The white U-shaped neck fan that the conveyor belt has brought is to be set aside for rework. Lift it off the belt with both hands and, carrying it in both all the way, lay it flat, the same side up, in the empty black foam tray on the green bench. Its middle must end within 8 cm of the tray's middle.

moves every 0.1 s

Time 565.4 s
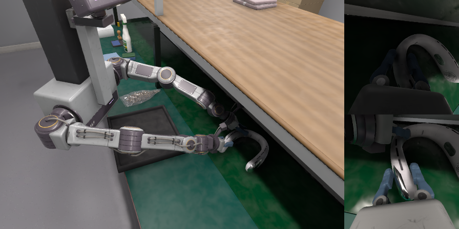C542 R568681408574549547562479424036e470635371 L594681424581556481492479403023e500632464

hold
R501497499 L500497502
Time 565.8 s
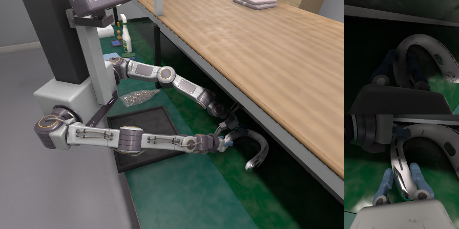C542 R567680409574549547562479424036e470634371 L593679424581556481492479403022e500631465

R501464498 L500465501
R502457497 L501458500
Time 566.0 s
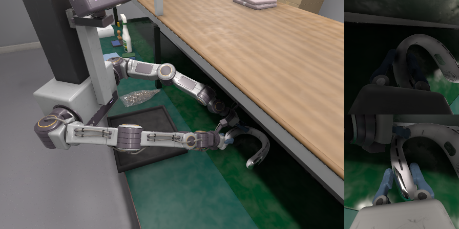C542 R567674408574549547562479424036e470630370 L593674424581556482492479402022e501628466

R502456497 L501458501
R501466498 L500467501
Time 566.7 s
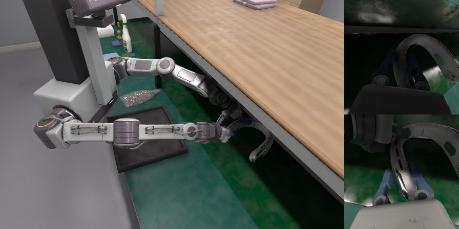C542 R567664408573549547562479424036e469622368 L593663424581556482492479402022e500621467

B498500499
B493502497
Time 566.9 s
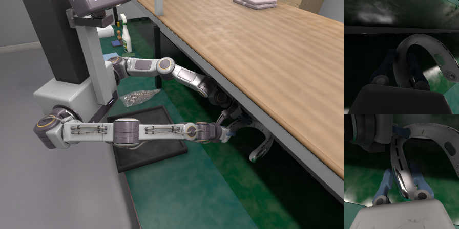C542 R567664408574549547562479424036e469622368 L593663423581556481492479402022e500621467

B485504494
B475507490
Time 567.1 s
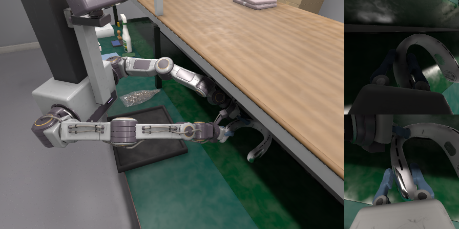C542 R564664408574549546561479424036e466622369 L590663423581556481491479403022e498621467

R499499500 B467509486
B459511483
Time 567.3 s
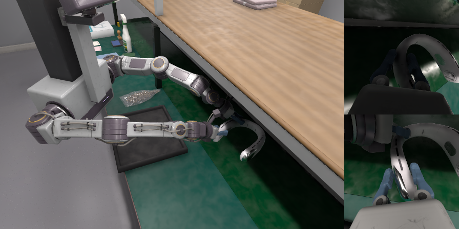C542 R557664409575549545560479422036e459622371 L583663424580556479489479403022e493621469

B453513480
B446515478
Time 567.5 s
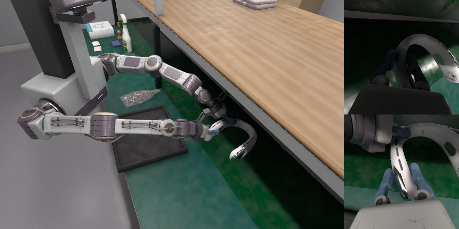C542 R547664410576549542557479421036e449622375 L574663424579556476486479403022e486621472

B441517475
B436518473
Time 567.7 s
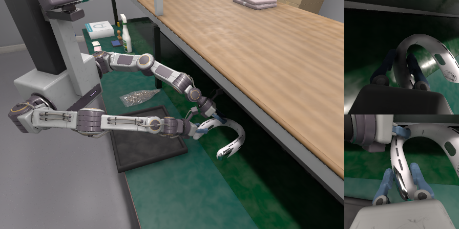C542 R536664413578549540555479419036e437622381 L563663425578556474482479404022e477621476

B433519472
B430520471
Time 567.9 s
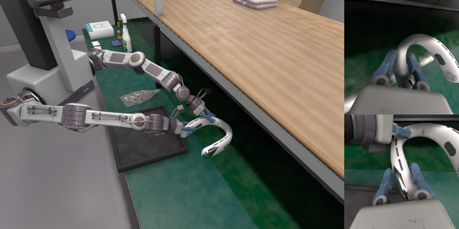C542 R522664416579549537551479417036e423622387 L550663427577556470479479405022e467621481

B429520470
B428521469
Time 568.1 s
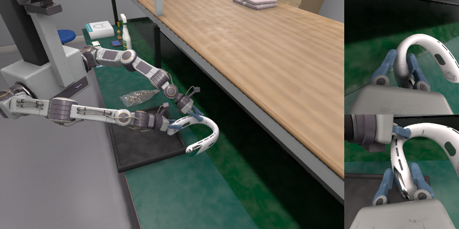C542 R509664419581549533548479414036e408622395 L537663430576556467474479406022e456621487

B428520470
B430520470
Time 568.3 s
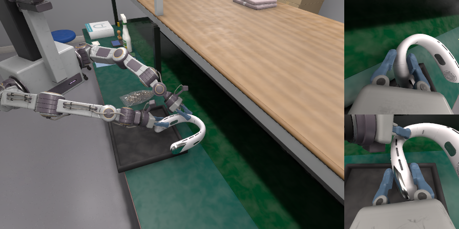C542 R495664423582549530544479412036e394622404 L524663432574556464470479407022e446621493

B433519471
B436519473
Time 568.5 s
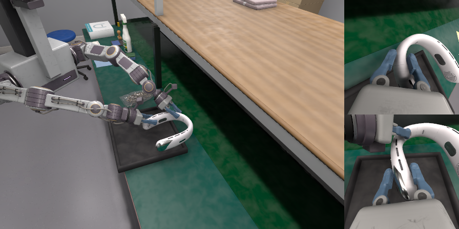C542 R482664428583549526540479411036e380622412 L512664435573556461466479408022e436621500

B440517475
B446515477
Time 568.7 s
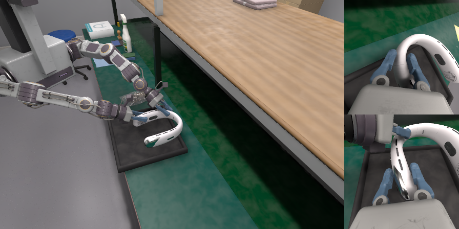C542 R472664432584549523537480409036e368622420 L501664439571556458463479409022e427621506

B452513480
B459511483
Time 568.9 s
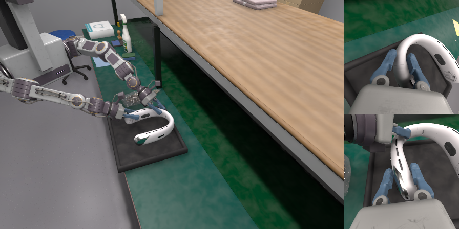C542 R463664436585549521534479408036e359622427 L493664442570556456461479410022e421621511

B466509486
B474507489
